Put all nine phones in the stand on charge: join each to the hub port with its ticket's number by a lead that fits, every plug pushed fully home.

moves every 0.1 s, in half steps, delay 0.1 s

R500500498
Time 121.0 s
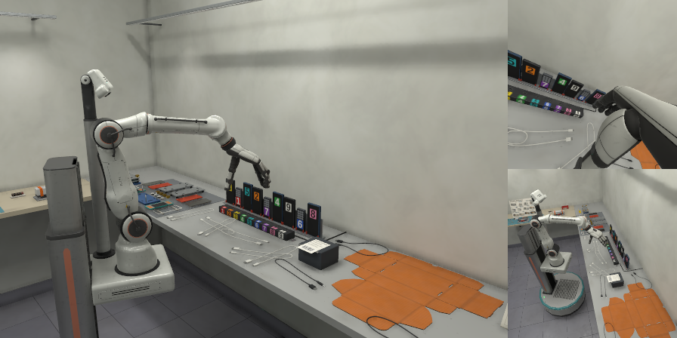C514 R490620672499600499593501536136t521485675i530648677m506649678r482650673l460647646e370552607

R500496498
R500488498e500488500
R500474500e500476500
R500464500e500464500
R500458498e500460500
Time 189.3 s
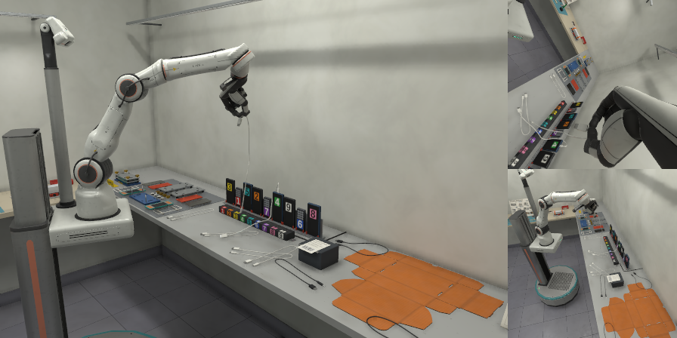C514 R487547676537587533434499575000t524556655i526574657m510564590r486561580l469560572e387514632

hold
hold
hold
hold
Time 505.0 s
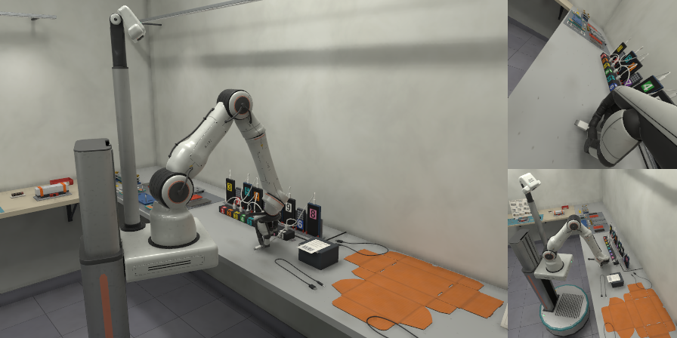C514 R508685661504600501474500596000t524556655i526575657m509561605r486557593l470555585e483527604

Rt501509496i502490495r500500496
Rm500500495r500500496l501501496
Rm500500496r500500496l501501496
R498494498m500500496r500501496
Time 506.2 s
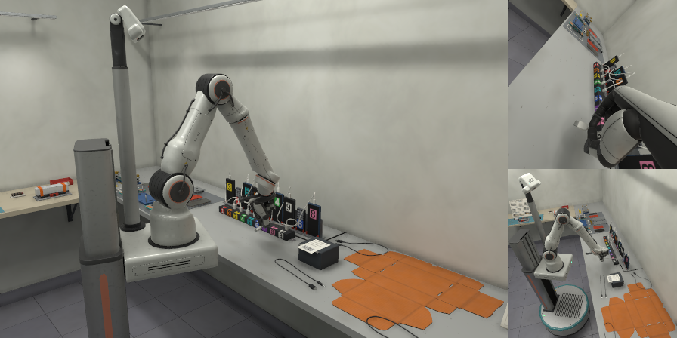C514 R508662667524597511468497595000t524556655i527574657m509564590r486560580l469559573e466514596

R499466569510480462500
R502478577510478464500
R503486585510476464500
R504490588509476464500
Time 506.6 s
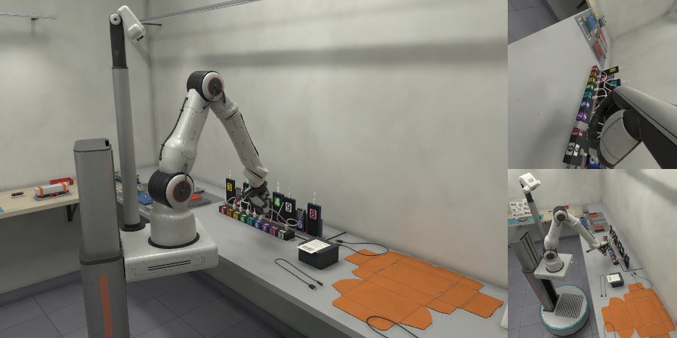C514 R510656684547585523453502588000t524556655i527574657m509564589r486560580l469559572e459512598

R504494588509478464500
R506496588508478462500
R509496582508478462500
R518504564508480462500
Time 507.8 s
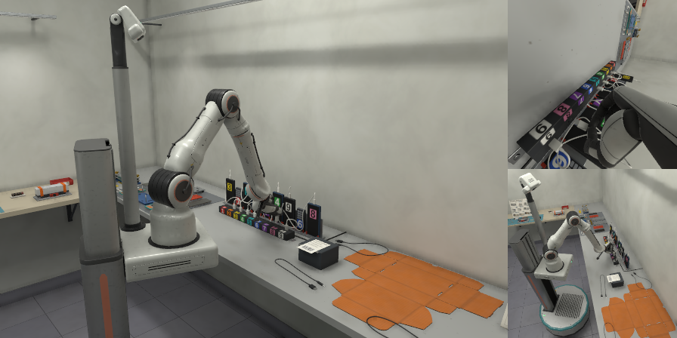C514 R526665705571554545437521575000t524556655i527574657m509564589r486560580l469559572e472528617

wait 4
R500498498
hold
hold
R502504500
R504510501
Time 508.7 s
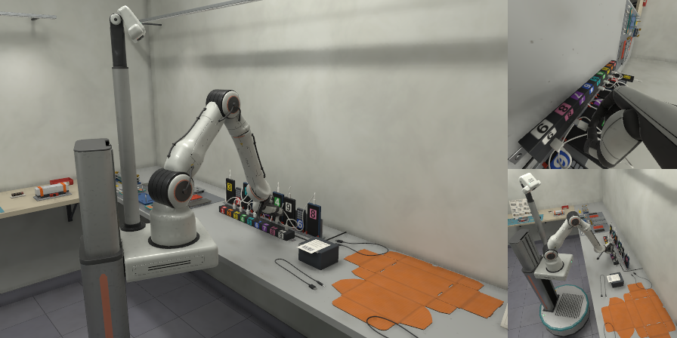C514 R526666705571554545437521575000t524556655i527574657m509564589r486560580l469559572e472528617

R505512503
R505510505
R503506506
R501506504
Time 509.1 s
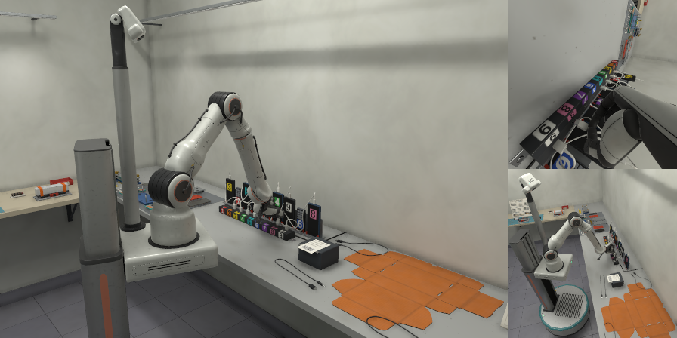C514 R528668707571554545437521575000t524556655i527574657m509564589r486560580l469559572e474530619

R500506502
R502506502
R502502502
R500500502
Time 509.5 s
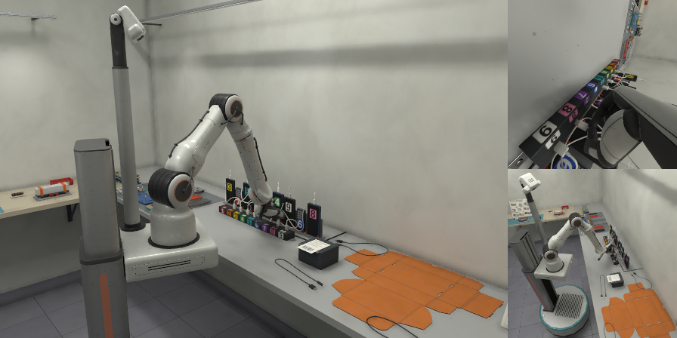C514 R528670708571554545437521575000t524556655i527574657m509564589r486560580l469559572e474532620

hold
R498500500502498498500
R495502495511496490500
R490504487519494481500
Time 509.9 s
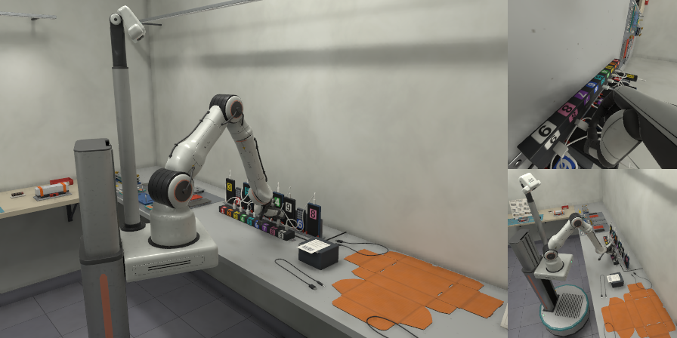C514 R528670708572553545437522574000t524556655i527574657m509564589r486560580l469559572e475533621

R489504483523492476500
R489506481523492476500
R489508481523492476500
R491506481523492478500
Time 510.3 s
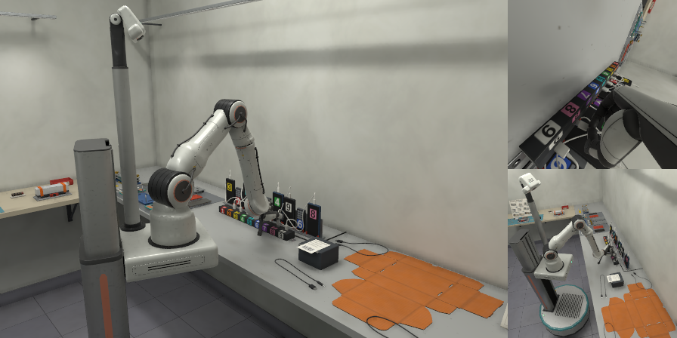C514 R527670707575535556436520574000t523556655i527574657m509564589r486560580l469559572e479538623

R497506482523496492500
R504504485522500511500
R508502487521500519500
R506502489519500517500
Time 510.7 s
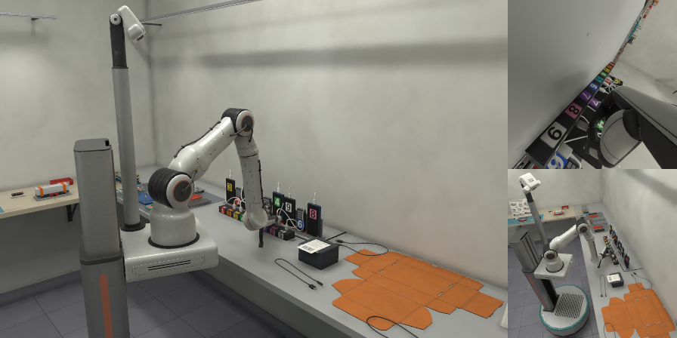C514 R526670705575521563435511575000t523556655i527574657m509564589r486560580l469559572e485546625

R505502491512500510500
hold
hold
hold
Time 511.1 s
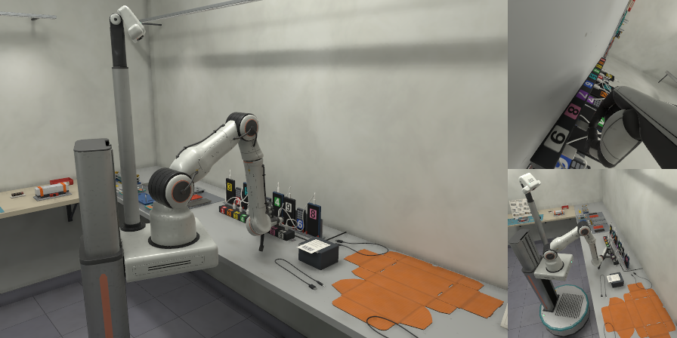C514 R527669704573521565434499575000t523556655i527574657m509564589r486560580l469559572e488549624

R499508496497504505500
R499514496495506507500
R497520494
R497524494498504502500
R497528494
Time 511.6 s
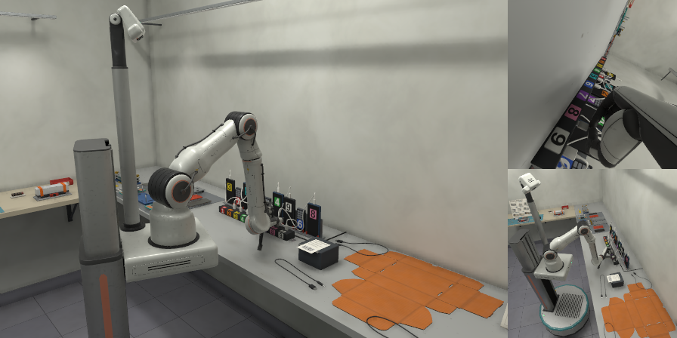C514 R527670704574524563436499577000t522556655i526574657m509564589r486560580l469559572e487549624

R499528494
hold
hold
R499518494
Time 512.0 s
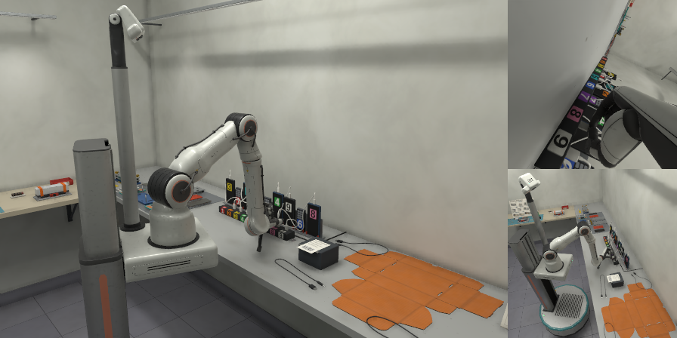C514 R527671704575524562436498577000t522556655i526574657m509564589r486560580l469559572e488550625

R499512494
R499504494
R499498496
R499496496
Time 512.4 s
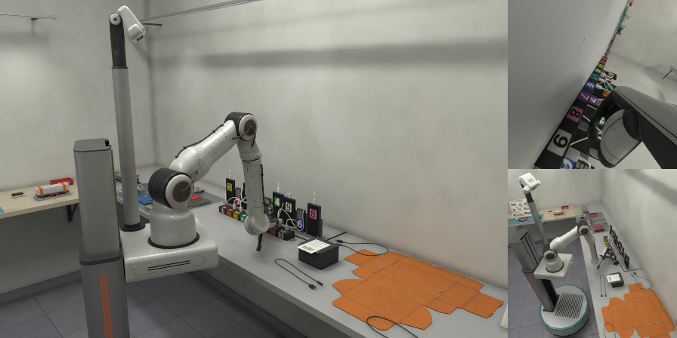C514 R527671703575525562437498577000t522556655i526574657m509564589r486560580l469559572e487549625

hold
Rt502507497i501492496m500500499r499501499
hold
Ri501493496
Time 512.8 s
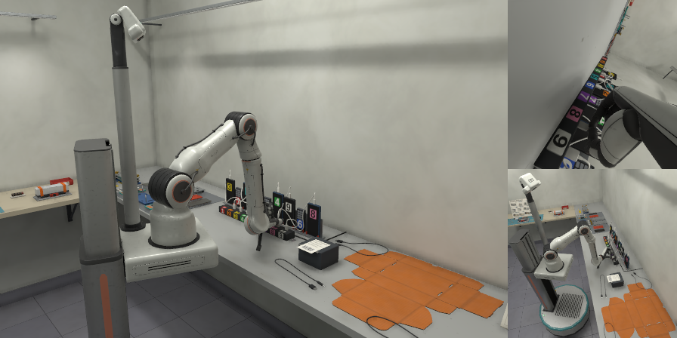C514 R527671703575525561437499577000t523556655i526574657m509564589r486560580l469559572e487549625

Rt502504497i501497497m500500503r500499502l501499502
Rt502498498i500504498m499498510r500497509l501497508
Rt501494499i499509499m499499510r500498508l501498507
Rt501493500i499509500m500499511r500499505l501498509
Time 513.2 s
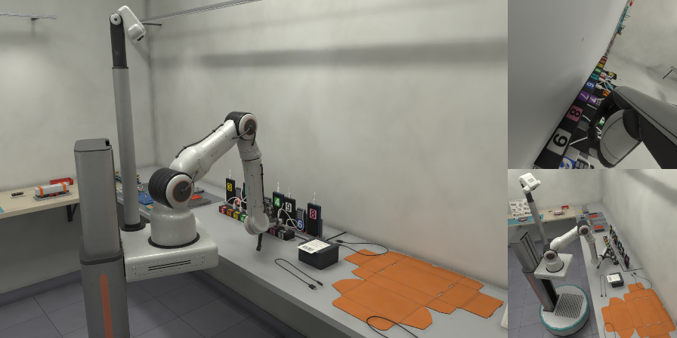C514 R527671703575525561437499578000t524556654i527575656m509563593r486559583l469557575e487549625

Rm500500507r500498505
Rm500499505r500498505
Rr500500503
Rr500501502
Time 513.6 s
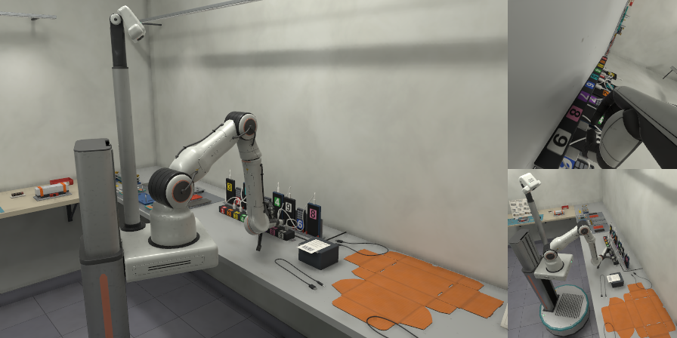C514 R527671703575525561437499578002t525549654i526584657m509562604r486556591l470555584e487549625

R497496496t500501500
R495494495m500501501
R490492489
R486484486
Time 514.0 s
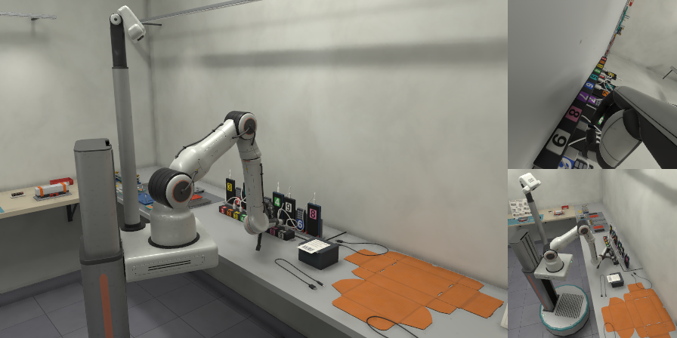C514 R526671703575525561437499578002t525550654i526584657m509562605r486557593l470555584e487548625

R476468477500500502500
R471450470501502508500
R487430470501506522500
R510418476504508538500
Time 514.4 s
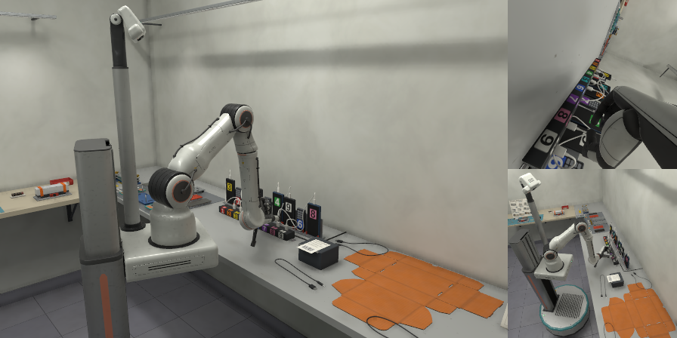C514 R521663698574529561438495578002t525550654i526584657m509562606r486557593l470555584e484541621

R531414481504512548500
R542420483504514550500
R548422484504516550500
R554426483502518550500
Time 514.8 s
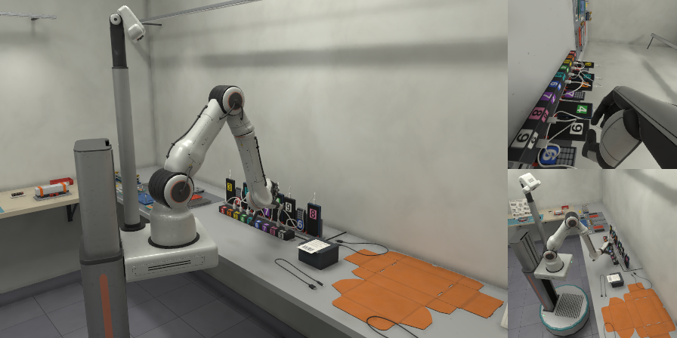C514 R528647694565552555451473583002t525550654i526584657m509562606r486557593l470555584e476524607

R558434483500518549500
R566440481500520549500
R574450480499524547500
R580460479501524544500
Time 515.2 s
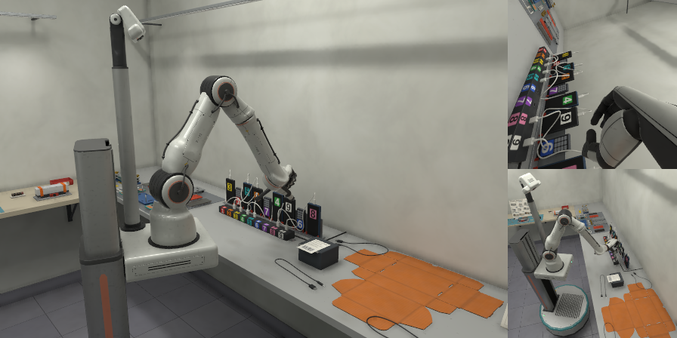C514 R540635690549574547476459588002t525550654i526584657m509562606r486557593l470555584e470516596

R583472477501524542500
R587486474501524542500
R587500476500524540500
R587512476500522538500
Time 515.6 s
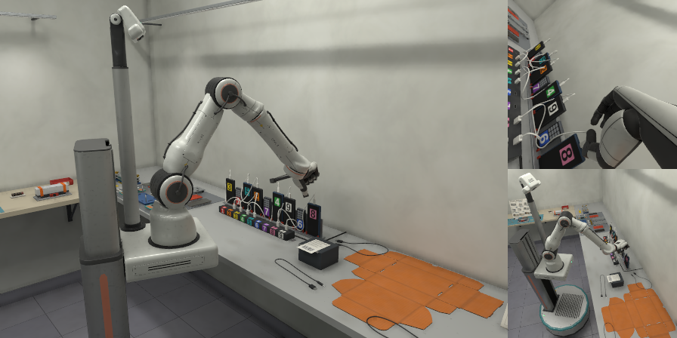C514 R558631685530587540506457590002t525550654i526584657m509562606r486557593l470555584e474517593

R585524476498518539500
R579534477498516537500
R576544480497514535500
R570554481495510535500
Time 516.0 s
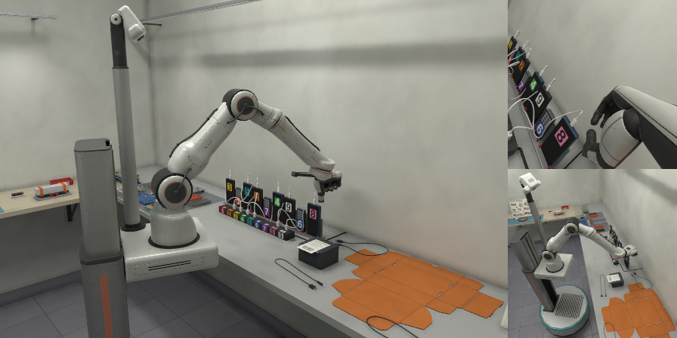C514 R576638680507593535530464589002t525550654i526584657m509562606r486557593l470555584e487527594

R562562484493508533500
R554564485491506530500
R545562489490506524500
R541564491487506520500
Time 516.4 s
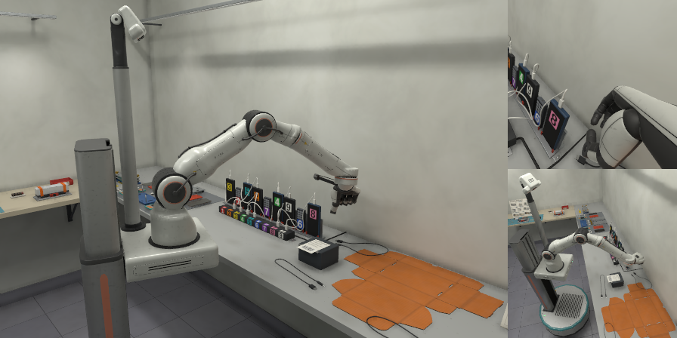C514 R588652677485595529541479589002t525550654i526584657m509562606r486557593l470555584e503545596

R537564492484506517500
R533562493484504515500
R527560494485506510500
R524558496485506508500
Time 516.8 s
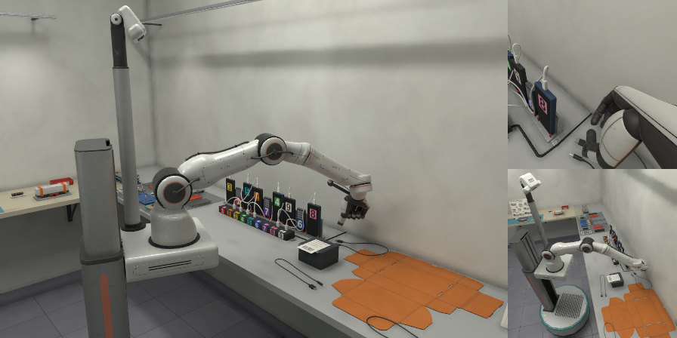C514 R595666674472594518546496589002t525550654i526584657m509562606r486557593l470555584e512565598

R520554497488506504500
R514552498492504501500
R506538499496502499500
R502526500
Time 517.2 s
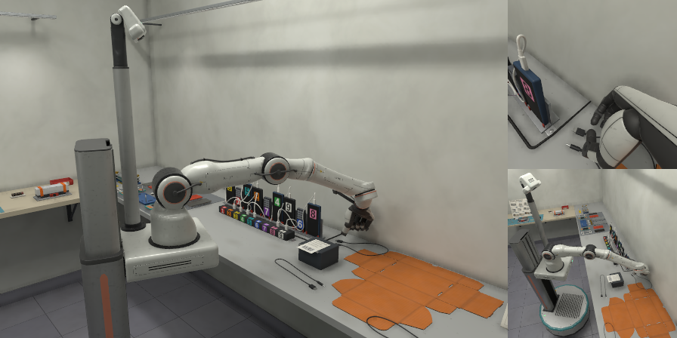C514 R599679673468594512549505587002t525550654i526584657m509562606r486557593l470555584e515583600

R500512500
R500506498
hold
hold
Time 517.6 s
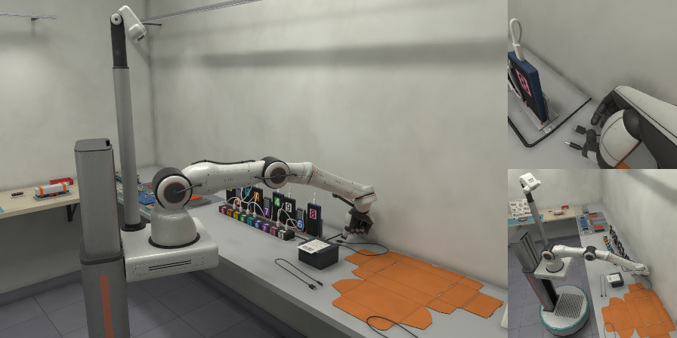C514 R599682673469594511549505587002t525550654i526584657m509562606r486557593l470555584e515587600

hold
R498498498
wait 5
R498502500
R498506500500498500500
R496508501500496500500
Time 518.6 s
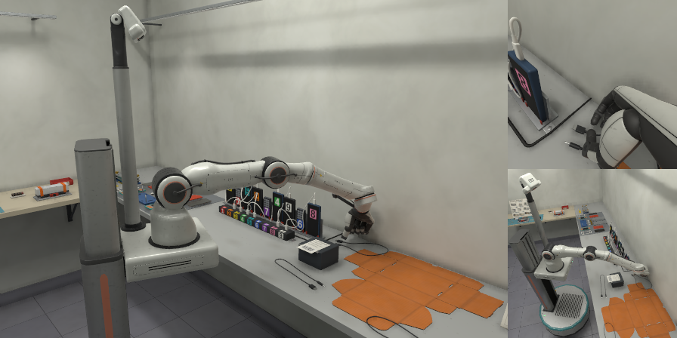C514 R599682673470595512549505587002t525550654i526584657m509562606r486557593l470555584e515587600

R496508501500496500500
R496508501500496500500
R498508500
R498508502500496502500
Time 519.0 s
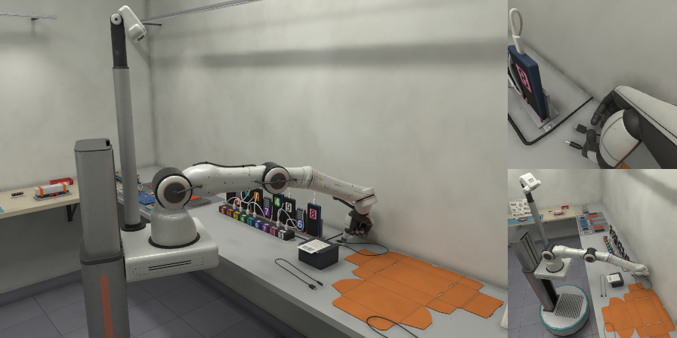C514 R599684674469595510546505589002t525550654i526584657m509562606r486557593l470555584e515593601

R498508502
R494512499500498500500
R496506499
R495506497
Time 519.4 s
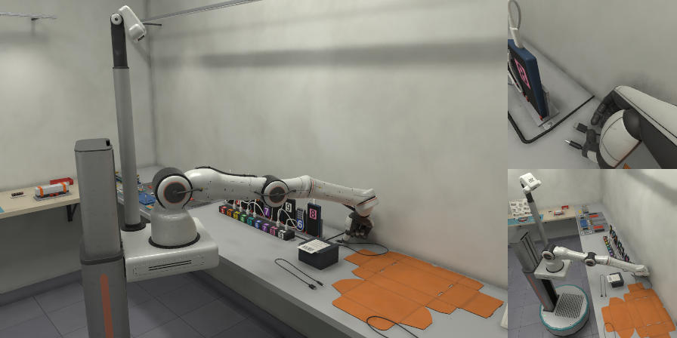C514 R599687674468594510544506589002t525550654i526584657m509562606r486557593l470555584e514604601

R495506497
R495506497e498522498
R495506497e498532498
R495510497e496526499
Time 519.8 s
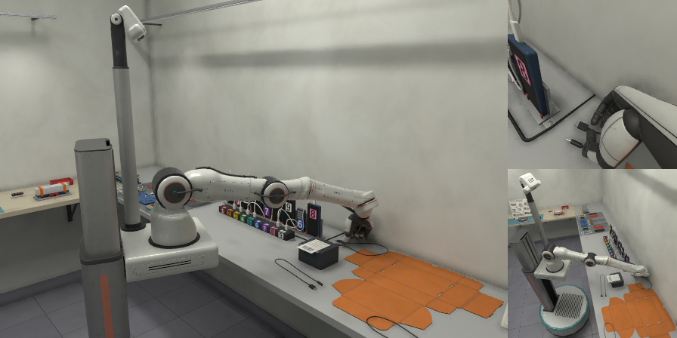C514 R599688674469594510544506590002t525550654i526584657m509562606r486557593l470555584e514606600

R495508497
R495496497
hold
Ri499500501
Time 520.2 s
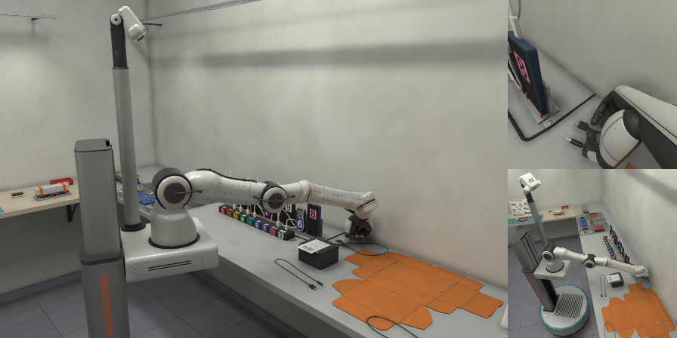C514 R599689674469594510544505590002t525550654i526584656m509562606r486557593l470555584e514609600

hold
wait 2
Rt499503500i500496500
Rt500504500i501495500
Rt500504501i501494500
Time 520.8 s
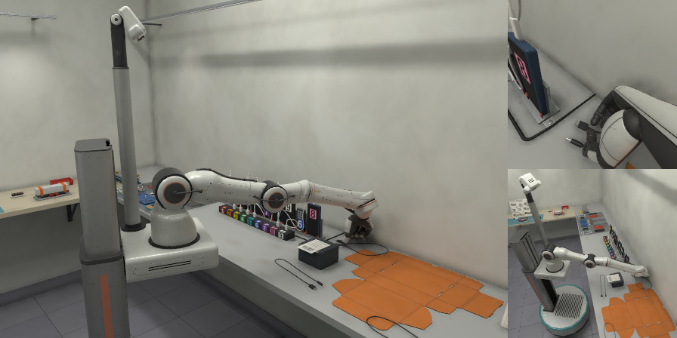C514 R599689674468594510544506590000t524552654i526582657m509562606r486557593l470555584e514609600

Rt500503501i501495500
R498498498t500503500i501495500
Rt500504500i500496500
Rt500504500
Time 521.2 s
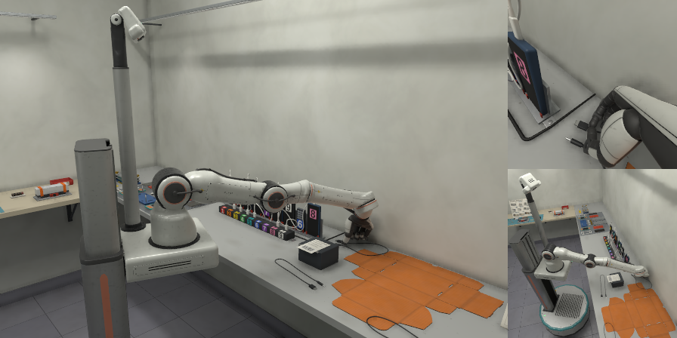C514 R599689674469594510544505589000t525556655i527576657m509562606r486557593l470555584e514609600

Rt500502498i500497498m500500499
Rt500504497i501494497m500500496r500500497l500501497
Rt500505497m500499495r500500496l501500496
Ri501494497m500500495r500500496l501501496
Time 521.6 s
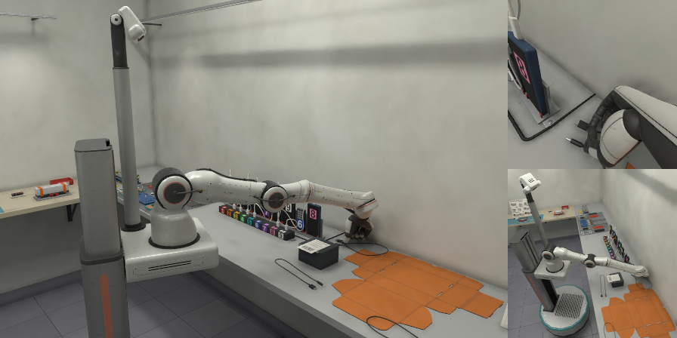C514 R599689674469594510544506589000t525556655i527574657m509562603r486557591l470556583e514609600

Rt500505498i501495498m500500495r500500496l501501496
Rm500500496r500501496
Rm500500496r500501496l500501497
Rm500500496r500501496l500501497
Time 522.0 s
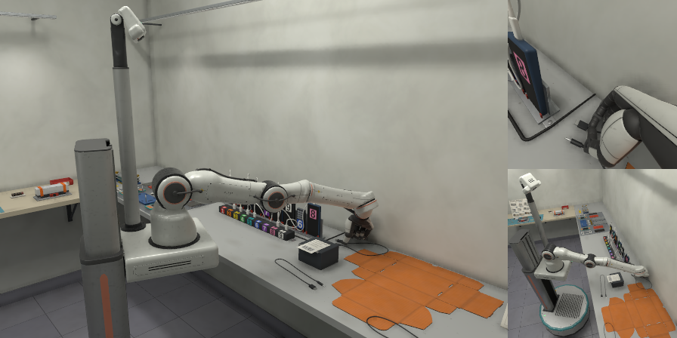C514 R599689674469594510544505589000t525556655i527574657m509562597r486558586l470557578e514609600

Rm500500496r500501496l500501497
Rm500501496l500501497
R496498499r499502498
R494500499
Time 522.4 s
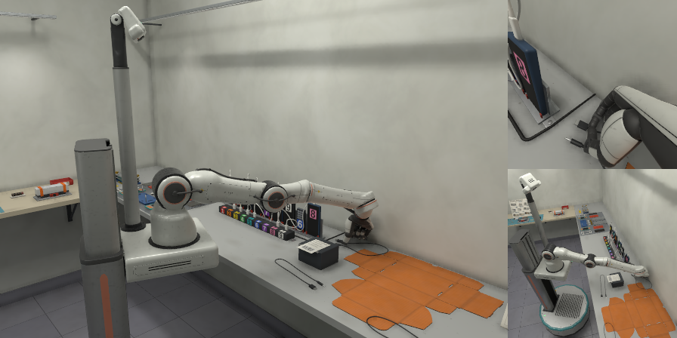C514 R599689674469594510544506589000t525556655i527574657m509563592r486559582l469559574e514609600

hold
hold
R498490498t501506497i501494497m500501499r500501499e506474501
R496482499t501507497i501493496l500500499e511440504
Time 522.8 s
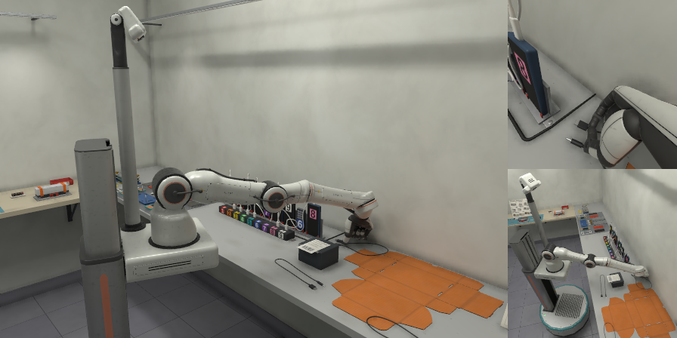C514 R599689674468594510544506590000t524556655i527574657m509563591r486560581l469559573e514609600

R491468495501500504500t501508496i501492495m500501499e506434499
R489456494501502508500t501507496i502493496m500500499r500501499l500501499e504452497
R497440496503504508500t501508496
R504426499505504507500t501507496
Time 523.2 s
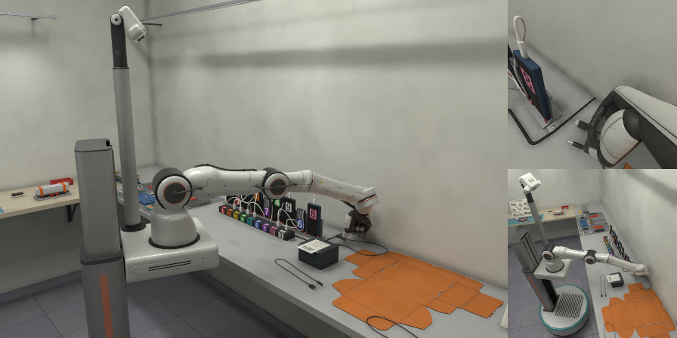C514 R598682674465593511545507589000t525556655i527574657m510564590r486561580l468559572e515597600

R504430497507506507500t500506497i500494497
R499440494507508509500i500495497
R495440495509508507500t500505497
R495438497511508504500
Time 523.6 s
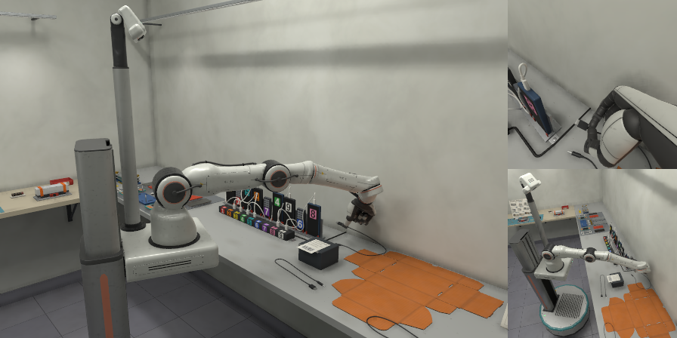C514 R599668674461590517549505587000t524556655i527574657m510564589r486561580l468560572e516589599

R495432497512510500500m500500501l501499501
R497430494512512498500
R497422494511512494500
R495414495513514490500
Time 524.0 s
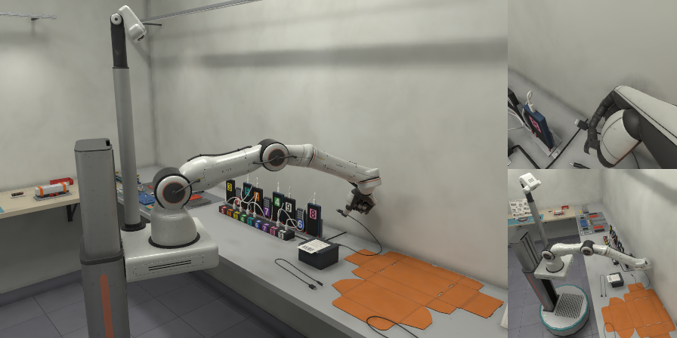C514 R598653674463588529556497583000t524556655i527574657m510564590r486561580l469559573e514570596

R493402495512514484500
R493394495511514478500
R493380497510514472500t501507497i501494496m500500499l501500500
R491372495509512470500i501493496
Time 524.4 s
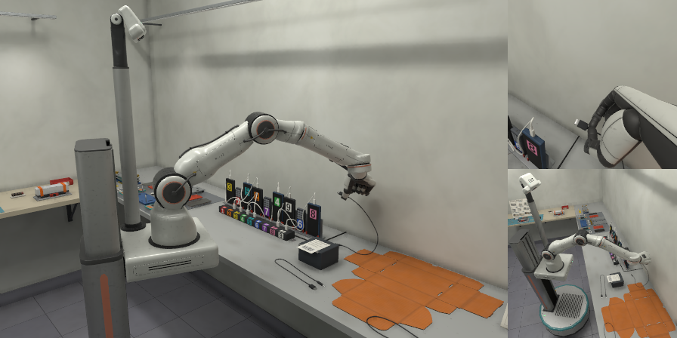C514 R599632674480589540564481575000t524556655i527574657m510564590r486561580l469559573e505546593

R489366498509510466500t501508496
R489366496504508463500t502509495i502492495
R487370496502506463500t502510495i502491495
R487370496502504461500
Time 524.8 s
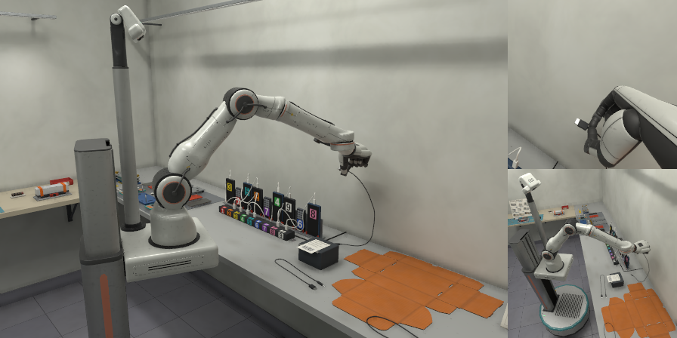C514 R599603674507589545561460568000t524556655i527574657m510564589r486561580l469559573e488525589

R483370495502504459500
R476374492500502462500
R468374489498502460500t501509496i501492496l500501499
R459380484496502460500t501510495i501491495
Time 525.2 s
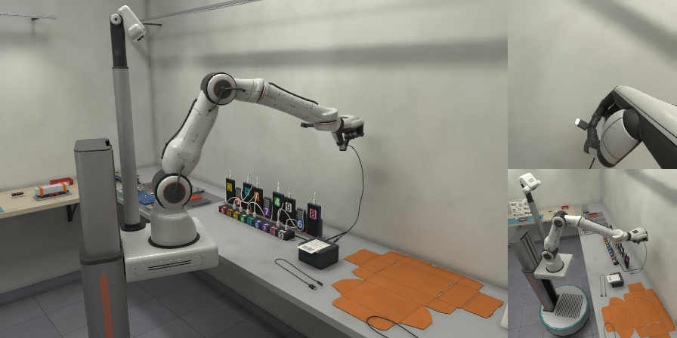C514 R596575673535582545548443566000t524556655i527574657m510564589r486561580l469559573e471513584

R444384478493502459500
R429392473489500459500
R410410468488500461500
R395430466488498463500
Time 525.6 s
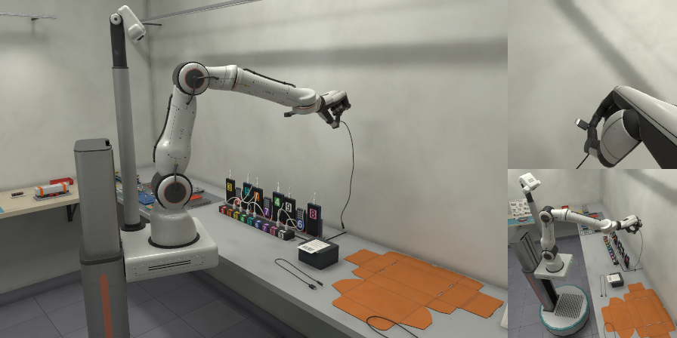C514 R585550668560570540530434569000t524556655i527573657m510564589r486561580l469560572e450505577

R380450470486496464500
R373464476485494466500
R369478488483490468500
R369488503485488468500
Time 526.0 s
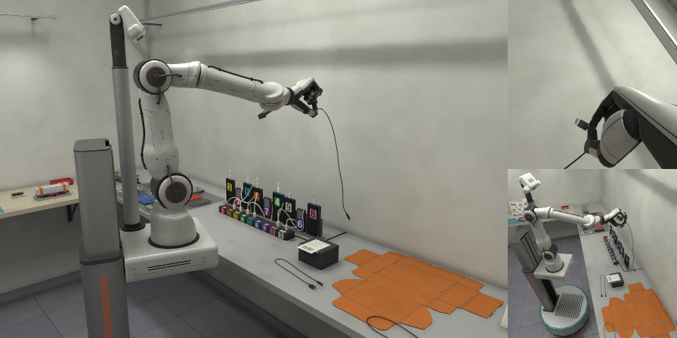C514 R560538661576554536510436576000t524556655i527573657m510564589r486561580l469560572e423503566

R370494521485484468500
R372498536485480470500
R377500552487478472500
R384502561488476476500
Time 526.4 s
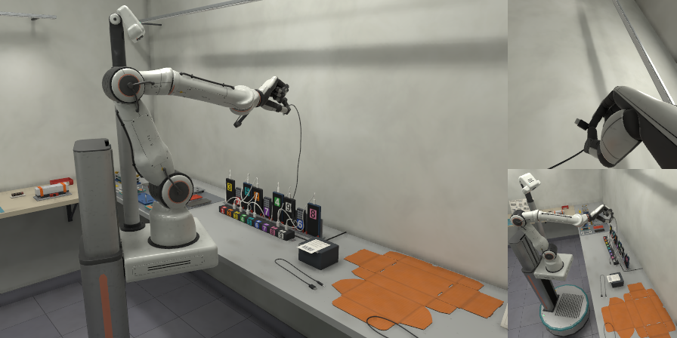C514 R532536667584538540486445582000t524556655i527573657m510564589r486561580l469560572e406509551

R385502567489476480500
R382502571487476482500
R382504573486476488500
R384502571485478494500
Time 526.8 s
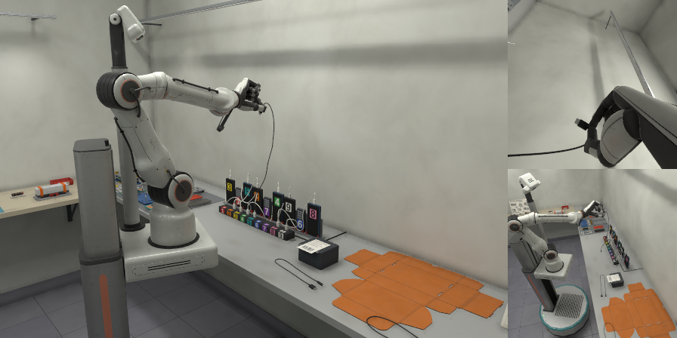C514 R507536681582529549465457583000t524556655i527573657m510564589r486561580l469560572e407512539

R396502561484480499500
R411504551482484503500
R418504545483486507500
R407506549478484512500
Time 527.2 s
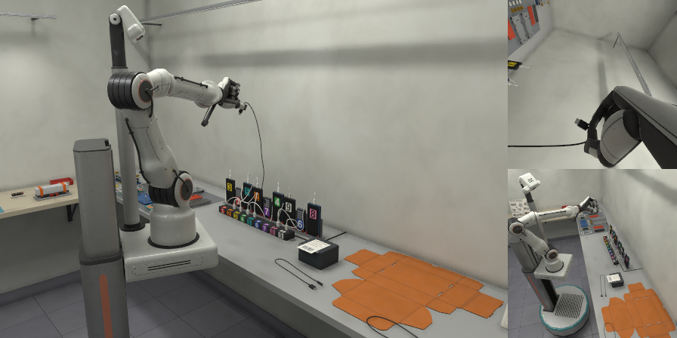C514 R486537693576535554455468584000t524556655i527573657m510564589r486561580l469560572e416512533

R393506551470482515500
R388506548464482518500
R391506541463480520500
R400506534463480524500
